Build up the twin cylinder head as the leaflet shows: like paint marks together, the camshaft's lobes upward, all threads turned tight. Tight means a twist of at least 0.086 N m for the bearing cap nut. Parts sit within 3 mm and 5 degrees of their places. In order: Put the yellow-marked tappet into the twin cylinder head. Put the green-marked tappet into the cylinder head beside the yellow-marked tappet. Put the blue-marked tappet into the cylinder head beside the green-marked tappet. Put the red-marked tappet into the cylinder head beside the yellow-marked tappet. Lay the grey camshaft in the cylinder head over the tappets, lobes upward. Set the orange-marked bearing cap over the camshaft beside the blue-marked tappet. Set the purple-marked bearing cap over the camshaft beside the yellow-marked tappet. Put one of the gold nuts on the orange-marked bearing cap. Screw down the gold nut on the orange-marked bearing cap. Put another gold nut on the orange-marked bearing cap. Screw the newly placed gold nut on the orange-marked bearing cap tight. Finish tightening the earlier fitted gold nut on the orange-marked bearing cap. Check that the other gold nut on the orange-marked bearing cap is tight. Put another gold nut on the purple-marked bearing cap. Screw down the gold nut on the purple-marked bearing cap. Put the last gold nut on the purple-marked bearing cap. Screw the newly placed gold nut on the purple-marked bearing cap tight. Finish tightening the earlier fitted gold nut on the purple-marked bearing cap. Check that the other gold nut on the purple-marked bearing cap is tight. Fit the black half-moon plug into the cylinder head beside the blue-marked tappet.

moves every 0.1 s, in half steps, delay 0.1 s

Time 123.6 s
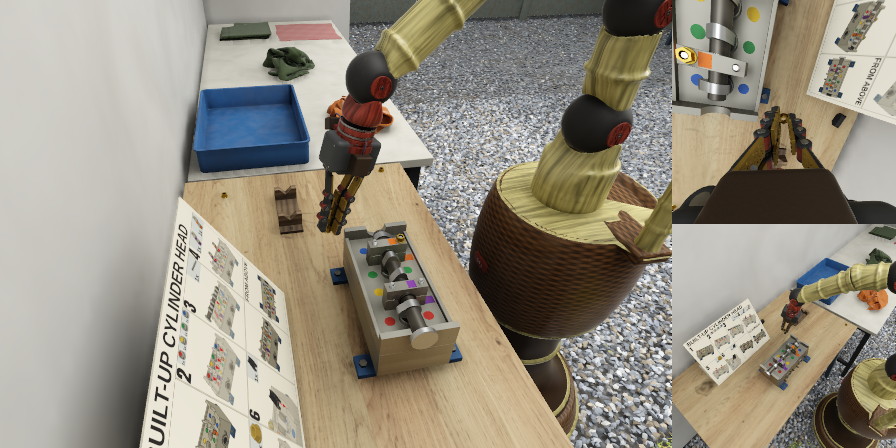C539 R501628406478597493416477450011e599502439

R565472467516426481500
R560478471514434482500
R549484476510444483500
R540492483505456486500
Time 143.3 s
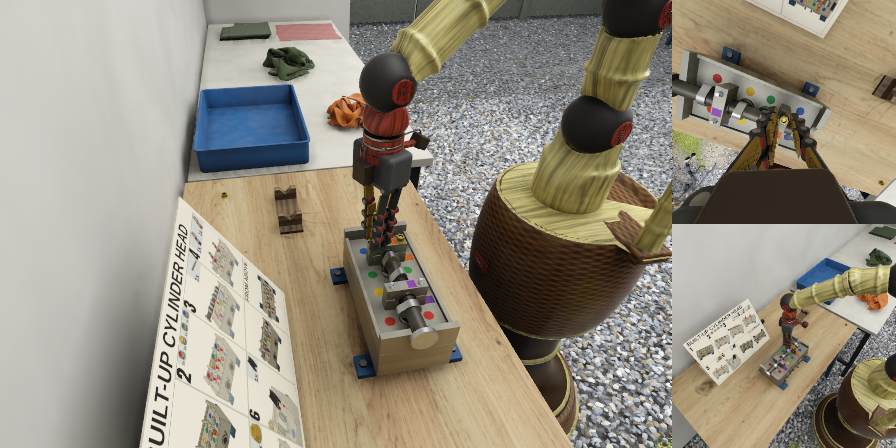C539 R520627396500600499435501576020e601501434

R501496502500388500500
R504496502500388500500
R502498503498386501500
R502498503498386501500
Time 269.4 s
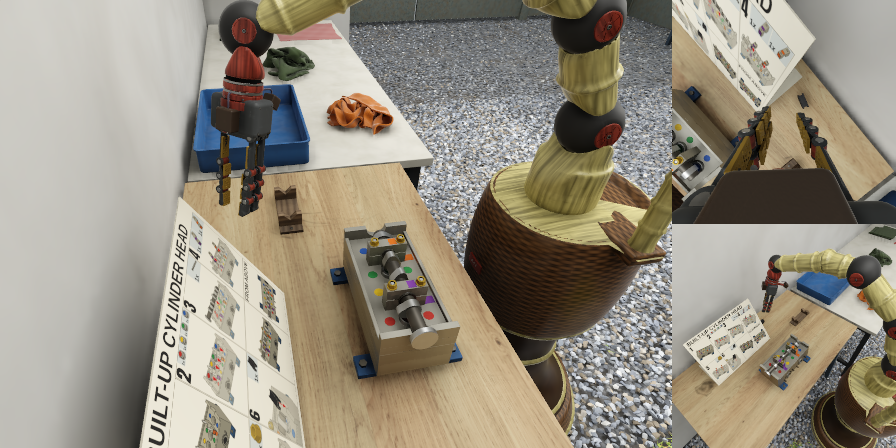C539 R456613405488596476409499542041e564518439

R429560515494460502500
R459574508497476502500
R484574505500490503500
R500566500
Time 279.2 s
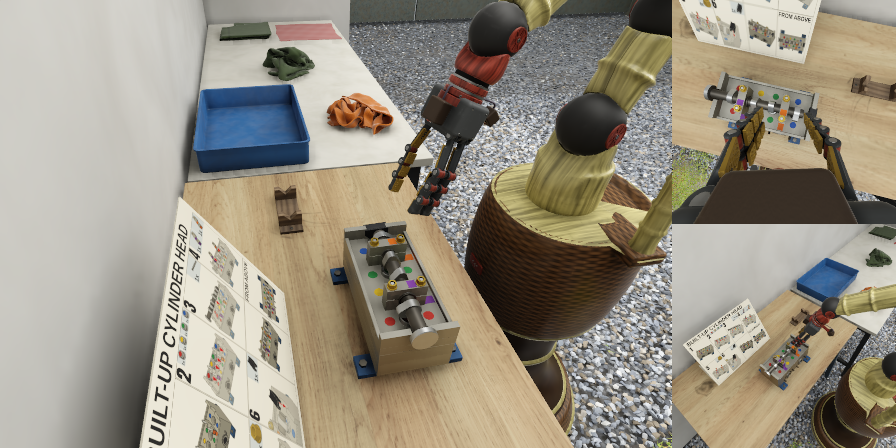C539 R535608401462591482457499590065e643495455

R501498502500500500540
R501498502500500500540
R502496503500500500536
R502496503
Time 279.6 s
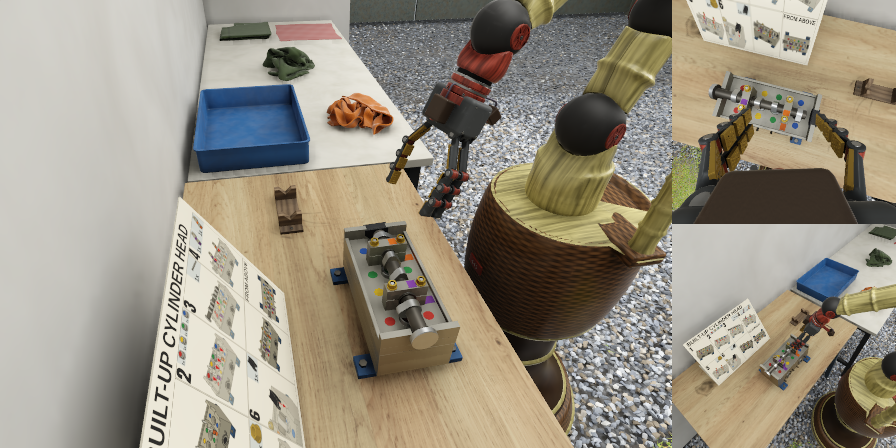C539 R536606399462591481454500589105e644495455

hold
hold
hold
hold
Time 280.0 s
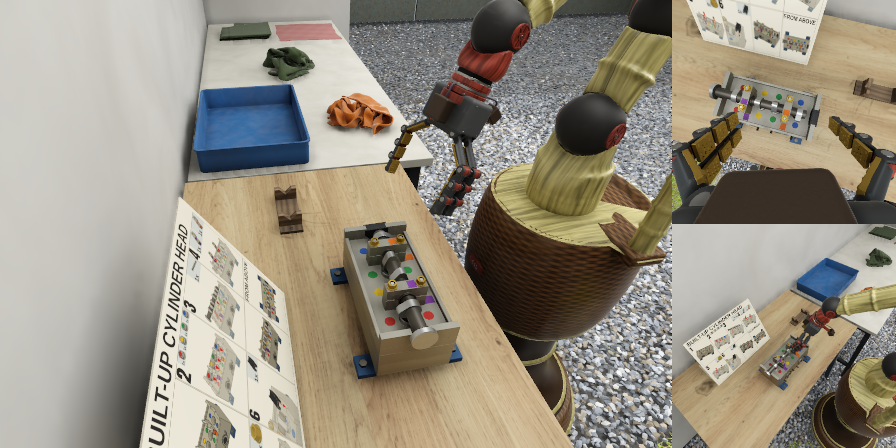C539 R536606399462591481454500589132e644495455

hold
hold
hold
hold
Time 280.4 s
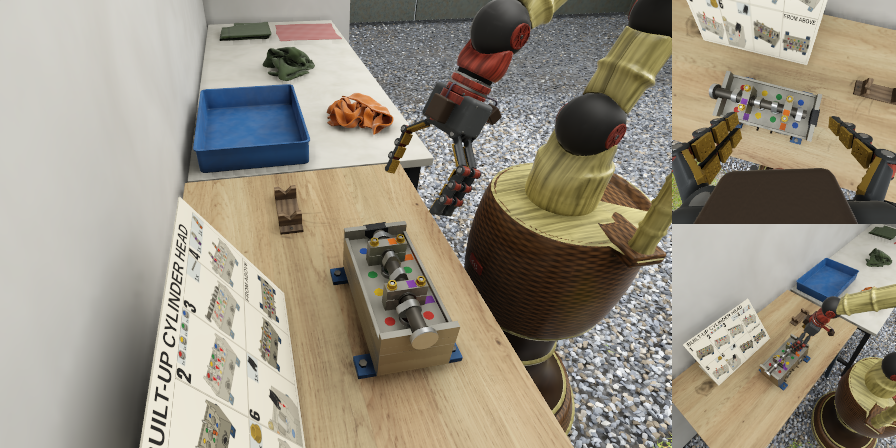C539 R536606399462591481454500589132e644495455

hold
hold
hold
hold
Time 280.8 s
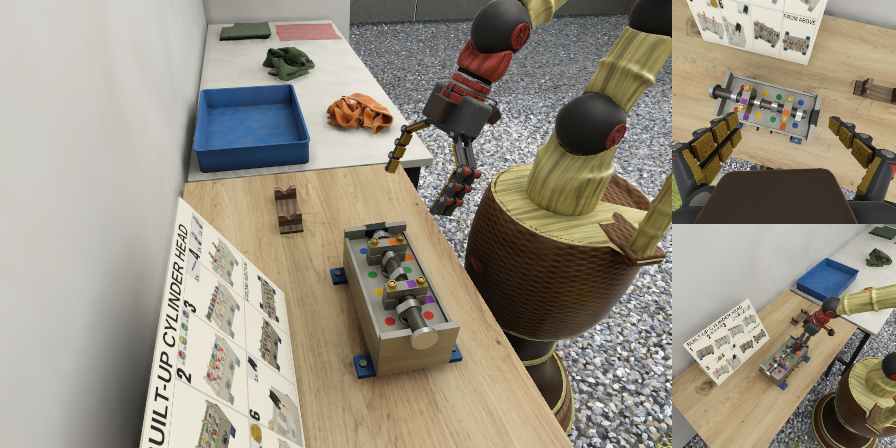C539 R536606399462591481454500589132e644495455

done
